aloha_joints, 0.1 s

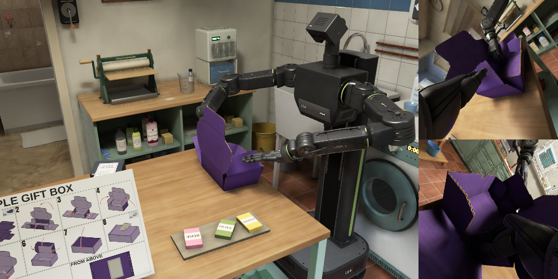R joints 81 40 -92 81 109 -48 -65, 588 -116 40, 25 0 -97, -1 100 0, 0, tips 14 35 103, 17 45 105, 3 41 104, -10 39 102, -24 40 91. L joints 91 65 -105 107 107 -24 -33, 534 185 90, 24 -20 -95, -49 82 -30, 25, tips 47 -87 63, 23 -120 81, 4 -129 85, -15 -122 82, -34 -104 70. Torso joints 666. Base. Camera 1286 1137 765, -44 -80 -41, -87 49 -3
[1.594, 1.130, -1.840, 1.872, 1.875, -0.411, -0.571, 0.31, 0.047, -0.087, 0.063, 0.023, -0.120, 0.081, 0.004, -0.129, 0.085, -0.015, -0.122, 0.082, -0.034, -0.104, 0.070, 1.405, 0.693, -1.603, 1.408, 1.908, -0.845, -1.135, 0.00, 0.014, 0.035, 0.103, 0.017, 0.045, 0.105, 0.003, 0.041, 0.104, -0.010, 0.039, 0.102, -0.024, 0.040, 0.091, 0.666, 0.000, 0.000, 0.000]

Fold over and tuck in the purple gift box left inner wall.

[1.593, 1.124, -1.838, 1.865, 1.879, -0.414, -0.575, 0.30, 0.048, -0.087, 0.062, 0.024, -0.119, 0.082, 0.004, -0.128, 0.086, -0.015, -0.122, 0.082, -0.034, -0.104, 0.071, 1.390, 0.681, -1.602, 1.380, 1.917, -0.851, -1.154, 0.01, 0.013, 0.067, 0.083, 0.015, 0.019, 0.089, 0.004, 0.030, 0.098, -0.010, 0.038, 0.101, -0.023, 0.040, 0.091, 0.665, 0.000, 0.000, 0.000]
